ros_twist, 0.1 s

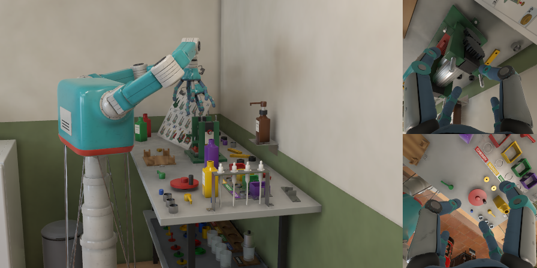R 311 -351 347, -1 -1 -100, -27 -96 1, 46, tips 0 -28 123, 66 0 123, 0 31 124, -66 0 123. L 564 28 229, 18 -25 -95, 32 93 -18, 45, tips 0 29 123, 66 0 123, 0 -30 123, -66 0 123. Base. Camera -662 -2252 646, 46 86 -21, 88 -47 0

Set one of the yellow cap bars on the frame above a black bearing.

right_twist: {linear: {x: 0.000, y: 0.000, z: 0.000}, angular: {x: 0.00, y: 0.00, z: 0.00}}
right_gripper: {position: 0.046}
right_thumb: {thumb_x: 0.000, thumb_y: 0.000, thumb_z: 0.000}
right_index: {index_x: 0.000, index_y: 0.000, index_z: 0.000}
right_middle: {middle_x: 0.000, middle_y: 0.000, middle_z: 0.000}
right_ring: {ring_x: 0.000, ring_y: 0.000, ring_z: 0.000}
left_twist: {linear: {x: -0.079, y: 0.101, z: 0.108}, angular: {x: 0.00, y: 0.00, z: 0.00}}
left_gripper: {position: 0.045}
left_thumb: {thumb_x: 0.000, thumb_y: 0.000, thumb_z: 0.000}
left_index: {index_x: 0.000, index_y: 0.000, index_z: 0.000}
left_middle: {middle_x: 0.000, middle_y: 0.000, middle_z: 0.000}
left_ring: {ring_x: 0.000, ring_y: 0.000, ring_z: 0.000}
cmd_vel: {linear: {x: 0.000, y: 0.000}, angular: {z: 0.00}}
